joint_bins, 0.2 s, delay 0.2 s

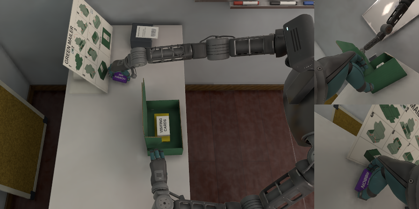R joints 69 10 -38 26 23 -55 27, 804 -274 800, 0 -1 -100, 97 -25 0, 69, tips 15 5 124, 21 89 125, 4 89 125, -13 89 122. L joints 40 28 -19 67 108 -81 -78, 609 175 873, 9 -63 -77, -7 77 -64, 49, tips 15 -15 124, 21 -79 125, 4 -79 125, -13 -80 122. Torso joints 247. Base. Camera 615 545 2147, 0 -44 -90, -100 0 0

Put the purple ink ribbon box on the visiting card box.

127 141 123 160 137 106 132 143 128 128 128 128 128 128 128 128 128 128 128 128 127 128 128 129 128 128 129 132 128 128 128 128 128 128 128 128 128 128 128 128 127 128 128 128
